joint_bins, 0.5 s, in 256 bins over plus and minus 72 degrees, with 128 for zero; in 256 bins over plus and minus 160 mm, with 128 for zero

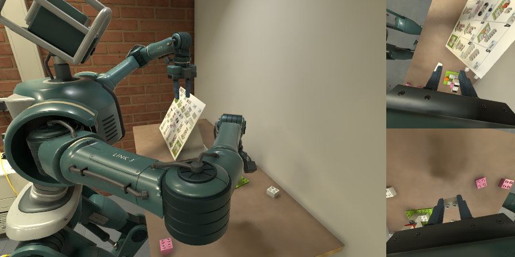R joints 92 51 -94 109 -89 88 -54, 436 -214 874, -1 0 -100, -93 -38 1, 30. L joints 120 41 -92 103 -64 103 -9, 406 162 1077, 0 0 -100, 96 28 0, 40. Torso joints 314. Base. Camera 191 -659 1287, 28 88 -39, 95 -30 0

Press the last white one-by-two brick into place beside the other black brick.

131 92 133 89 133 134 131 47 128 128 128 128 128 128 128 94 128 128 128 128
